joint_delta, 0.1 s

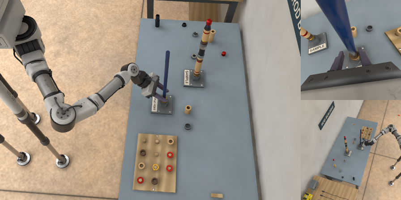R joints 65 83 -104 118 -150 66 80, 818 -69 84, 73 -14 -67, -19 -98 0, 44. Torso joints 588. Base. Camera 765 -770 1267, -1 49 -87, 100 3 0

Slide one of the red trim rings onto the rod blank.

R501501502500502499499500 B500500500
